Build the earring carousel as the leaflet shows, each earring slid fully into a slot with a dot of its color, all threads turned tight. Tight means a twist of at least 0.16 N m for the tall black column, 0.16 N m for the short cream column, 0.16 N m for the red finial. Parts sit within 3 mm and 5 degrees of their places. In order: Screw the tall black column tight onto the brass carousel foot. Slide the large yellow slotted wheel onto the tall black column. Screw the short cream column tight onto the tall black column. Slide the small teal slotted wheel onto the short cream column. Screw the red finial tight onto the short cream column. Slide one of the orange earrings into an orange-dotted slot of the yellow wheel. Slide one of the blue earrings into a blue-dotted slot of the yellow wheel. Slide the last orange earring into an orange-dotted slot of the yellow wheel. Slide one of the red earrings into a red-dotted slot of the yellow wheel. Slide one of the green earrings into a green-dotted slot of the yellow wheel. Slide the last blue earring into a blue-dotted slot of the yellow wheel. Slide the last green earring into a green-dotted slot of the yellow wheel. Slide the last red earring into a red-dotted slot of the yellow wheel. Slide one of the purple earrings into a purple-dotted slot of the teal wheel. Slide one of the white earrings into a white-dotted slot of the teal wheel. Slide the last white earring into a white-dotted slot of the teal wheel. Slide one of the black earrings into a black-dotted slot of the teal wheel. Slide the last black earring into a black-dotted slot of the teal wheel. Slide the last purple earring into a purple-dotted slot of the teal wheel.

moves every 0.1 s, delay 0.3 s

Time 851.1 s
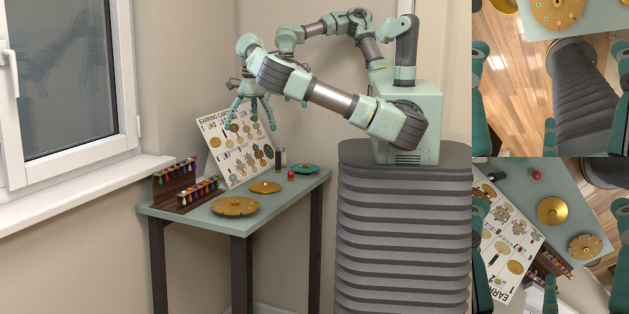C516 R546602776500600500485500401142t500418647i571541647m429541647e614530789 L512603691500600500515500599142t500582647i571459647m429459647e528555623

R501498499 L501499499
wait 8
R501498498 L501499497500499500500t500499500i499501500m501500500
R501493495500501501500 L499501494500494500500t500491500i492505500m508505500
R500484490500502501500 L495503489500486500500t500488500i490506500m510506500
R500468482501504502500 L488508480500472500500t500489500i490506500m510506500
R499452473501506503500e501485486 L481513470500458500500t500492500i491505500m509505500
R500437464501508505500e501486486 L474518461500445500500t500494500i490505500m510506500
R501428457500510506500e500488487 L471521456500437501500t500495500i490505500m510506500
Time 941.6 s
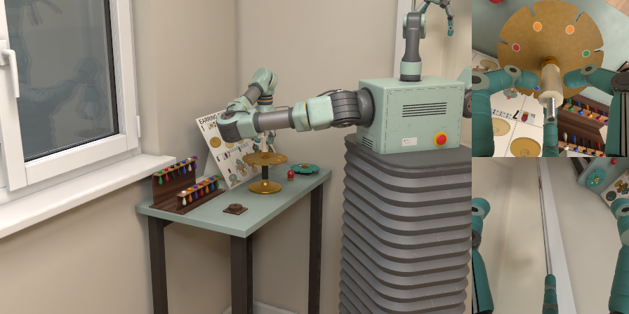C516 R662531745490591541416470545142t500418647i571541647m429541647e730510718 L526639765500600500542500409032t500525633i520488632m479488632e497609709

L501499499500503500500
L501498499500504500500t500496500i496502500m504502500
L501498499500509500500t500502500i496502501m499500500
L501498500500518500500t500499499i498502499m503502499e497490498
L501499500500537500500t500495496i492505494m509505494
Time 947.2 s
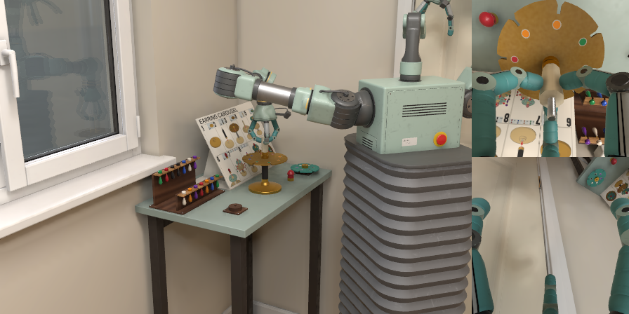C516 R662531745490591541416470545142t500418647i571541647m429541647e730510718 L526639766501600500512500401023t500521633i516491632m483490633e495572703

L501498499500421500500i503498500
L501498499500420501500m498499500e500505503
L501498499500419501500m499499500
L501499499500419500500
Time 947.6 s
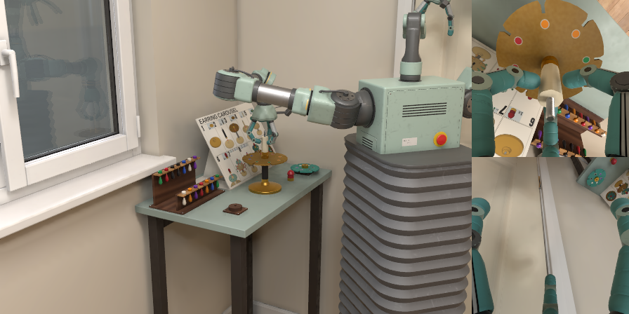C516 R662531745490591541416470545142t500418647i571541647m429541647e730510718 L525639765501600500575500434030t500524633i520489632m480489633e494574702

L501499500500419500500
L501499499500419500500
L501498499500419500500
L501498499500419501500e500506503
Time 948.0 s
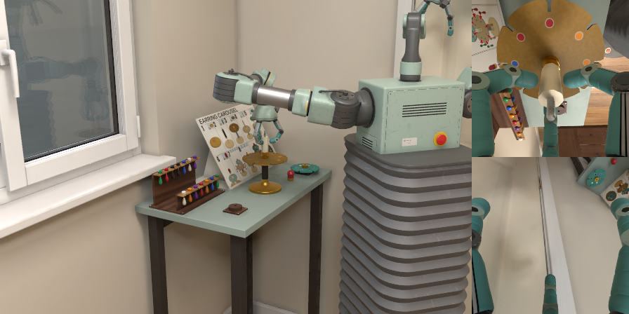C516 R662531745490591541416470545142t500418647i571541647m429541647e730511718 L525639765500600500599500516032t500525633i521488633m479488633e494576702

L501498499500419500500
L502499500500420500500
L502499499500419500500
L501499499500419501500
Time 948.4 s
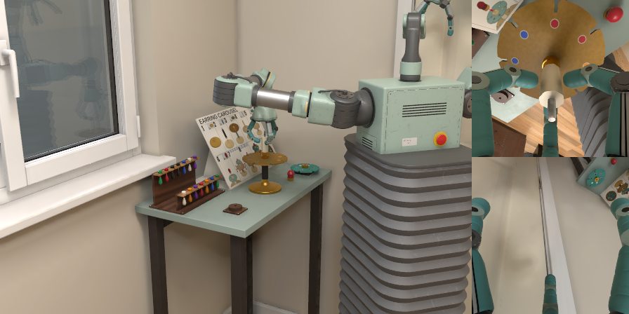C516 R662531745490591541416470545142t500418647i571541647m429541647e730511718 L525639765500600500551500586032t500525633i521488633m479488633e494579703

L501498499500419500500
L501498499500420500500e500507502
L501499499500420500500
L501499499500419500500
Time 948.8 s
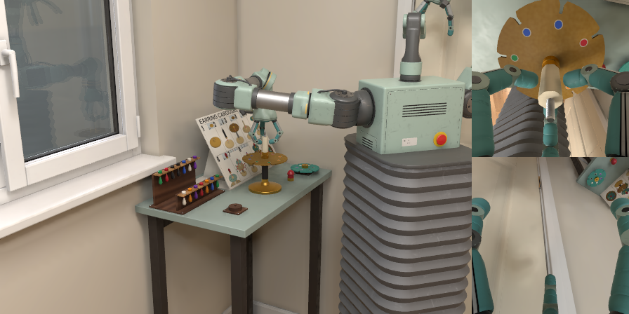C516 R662531745490591541416470545142t500418647i571541647m429541647e730511718 L525639765500600500466500594032t500525633i521488633m479488633e493582703

L501499499500419500500
L501498499500419500500
L501498499500419500500
L501498499500419500500e501507504
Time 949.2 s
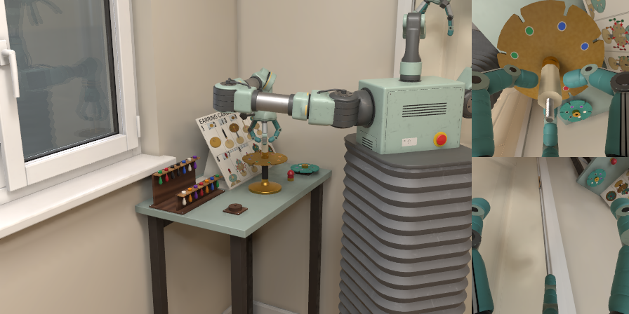C516 R662531745490591541416470545142t500418647i571541647m429541647e730511718 L525639765500600500406500534032t500525633i521488633m479488633e493584703

L501499499500419500500
L501499500500419500500
L502499500500419500500
L502499499500420500500
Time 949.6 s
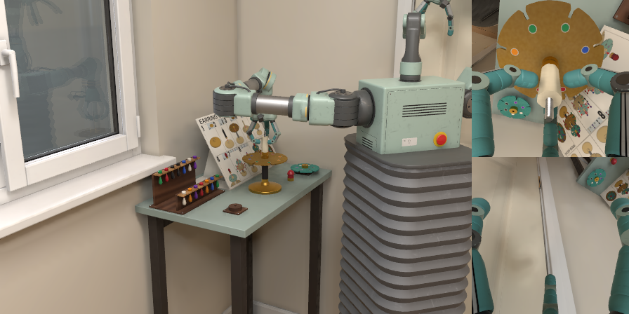C516 R662531745490591541416470545142t500418647i571541647m429541647e730510718 L525639765500600500414500449032t500525633i521488633m479488633e493587703

L501498499500431500500
L501498499500448500500e503526506
L501498499500463500500e505537510
L501499499500471500500
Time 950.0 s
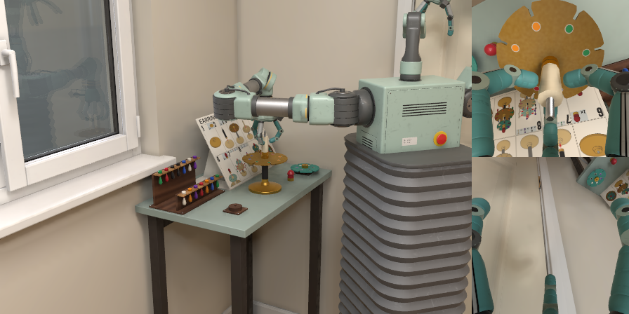C516 R662531745490591541416470545142t500418647i571541647m429541647e731510718 L526639765500600500483500401032t500525633i521488633m479488633e493591704

L501500499500473500500
L501499499500473500500
L502499499500478500500
L502499499500486500500
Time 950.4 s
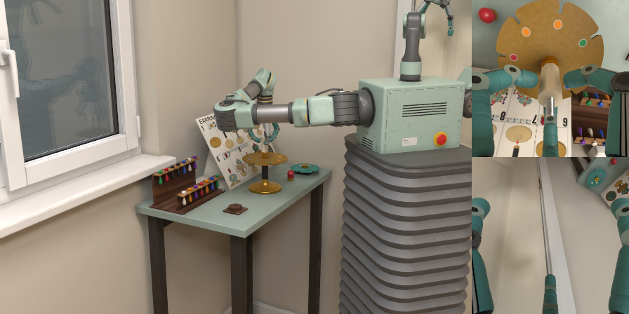C516 R662531745490591541416470545142t500418647i571541647m429541647e730511718 L525639765500600500521500402032t500525633i521488633m479488633e495602706

hold
L501498499500498500500
hold
hold
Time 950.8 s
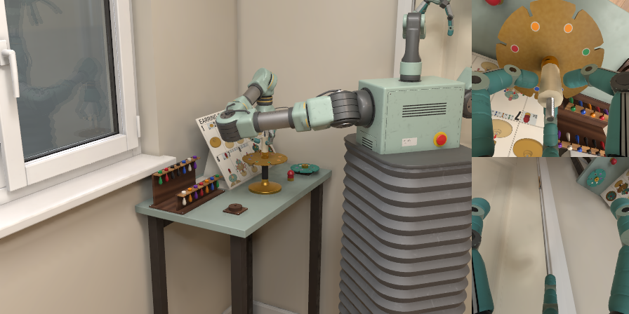C516 R662531745490591541416470545142t500418647i571541647m429541647e730511718 L526639765500600500540500408032t500525633i521488633m479488633e496608708

L501499499500501500500t500495500i496502500m504502500
L501499499500503500500t500494500m505502500
L501498499500504500500i496502500
L501498499500505500500t500496500i496502500m505503500
L501498500500509500500t500501500i499500500m504503500
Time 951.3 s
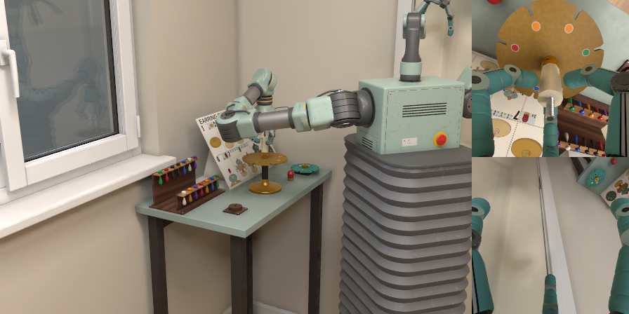C516 R662531745490591541416470545142t500418647i571541647m429541647e730511718 L525639765500600500540500408029t500523633i520489633m480489633e496608708

L501499500500517500500t500499498i497502498m503502498e498492499
L501499500500535500500t500494495i491506493m509505493
L501499499500554500500t500491494i489507491m511505491e495480495
L501499499501567500500i490507493m511504493
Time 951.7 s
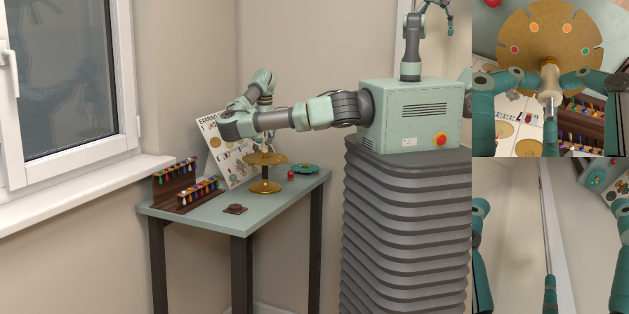C516 R662531745490591541416470545142t500418647i571541647m429541647e730511718 L525639765501600500534500406023t500520633i517490633m484491634e496608708

L501498499501573500500t500493496m510504494
L501498499501575500500t500493496i490507493m511505493
L501499499500576500500t500492495i488508492m512505492
L501499499500576500500t500491495i487509491m514506491
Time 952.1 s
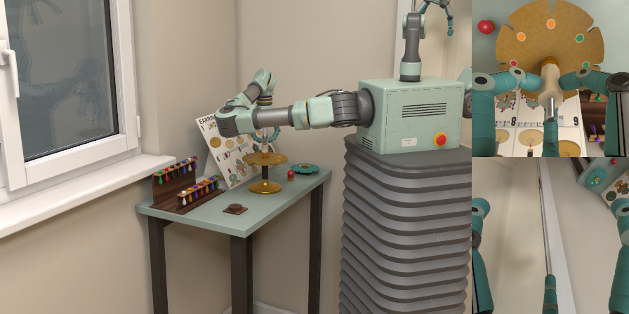C516 R662531745490591541416470545142t500418647i571541647m429541647e730511718 L525639765500600500479500402020t500519631i516490631m485492632e495602706

L501499499500576500500t500490494i486510490m514507490
L501499499500576500500
L501499499500576500500
L500499499500576500500
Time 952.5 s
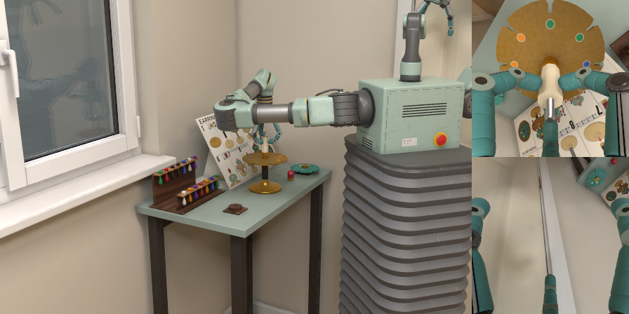C516 R662531745490591541416470545142t500418647i571541647m429541647e730511718 L526640766500600500414500449020t500519631i516490631m485492632e494597705

L500499499500576500500
L500499499500576500500
L500499499501576500500
L500499499501576500500
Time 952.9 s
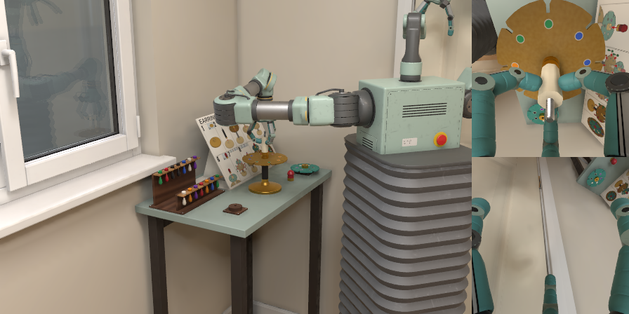C516 R663531745490591541416470545142t500418647i571541647m429541647e730511718 L526640765500600499404500530020t500519631i516490631m485492632e493593705

L500499499501576500500
L500499499500576500500
L500499499500576500500i487511490m515506490
L500499500500576500500
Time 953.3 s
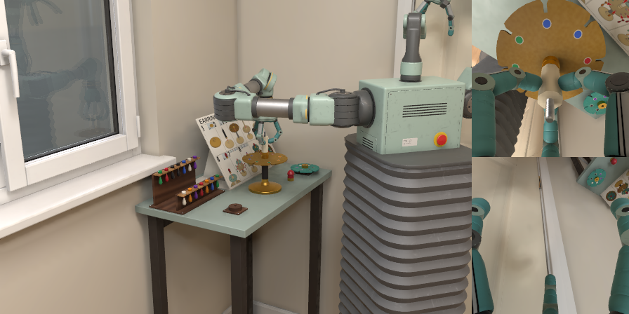C516 R663531745490591541416470545142t500418647i571541647m429541647e730511718 L526640765500600500457500590020t500519631i516490631m485492632e493590704

L500499500500575500500
L500499500500576500500
L500499500500576500500
L500499500501576500500
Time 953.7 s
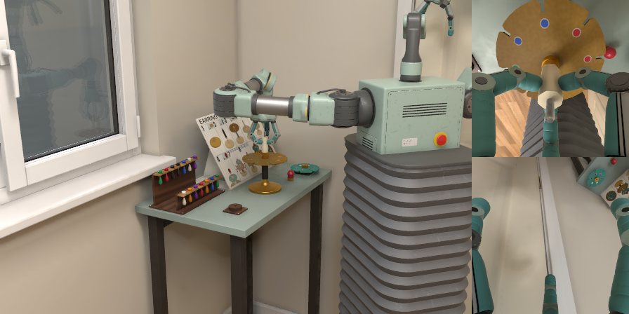C516 R663531745490591541416470545142t500418647i571541647m429541647e730511718 L526640765500600500538500593020t500519631i516490631m485492632e493587703

L500499500501574500500
L500499500501563500500
L501499500500551500500
L501499500500540500500
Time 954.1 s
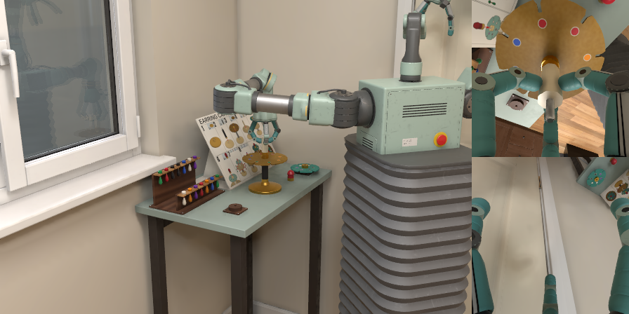C516 R662531745490591541416470545142t500418647i571541647m429541647e730511718 L526640765500600500594500535020t500519631i516490631m485492632e493584703

L501499500500536500500
L501499500500534500500
L501499500500534500500
L501499500500534500500
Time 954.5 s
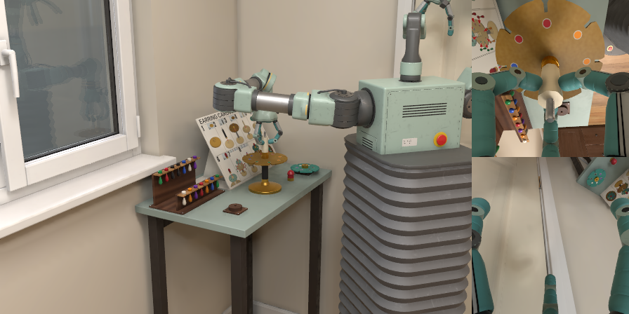C516 R662531745490591541416470545142t500418647i571541647m429541647e730511718 L525640765500600500598500479020t500519631i516490631m485492632e493583703

L501499499500533500500t500490495i488512490m517504489
L501499499500527500500
L501499499500521500500
L501499499500515500500i490514490m518502489
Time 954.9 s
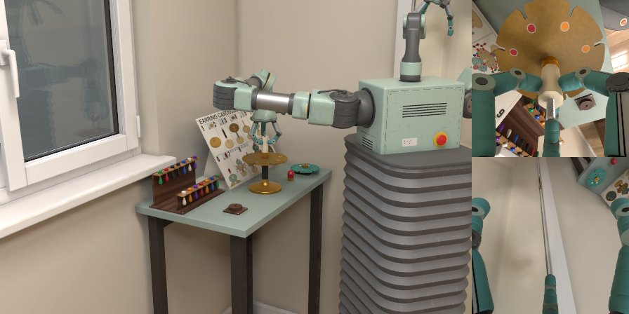C516 R662531745490591541416470545142t500418647i571541647m429541647e730511718 L525640765500600500584500445020t500519631i515489631m483494632e493582703

L501499499500499500500
L501499499500494500500
hold
Lt500490494i490515490m518502489
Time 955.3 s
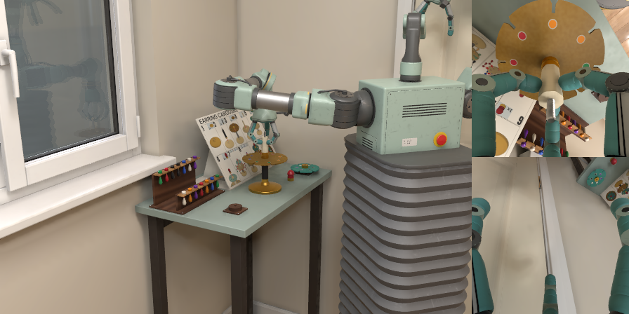C516 R662531745490591541416470545142t500418647i571541647m429541647e730511718 L525640765500600500569500428020t500519632i514489631m483494632e493581703

hold
Lt500492496i490510492m514504492
Lt500497498i496505497m506501497
L501498499t500501500i500499500m499500500
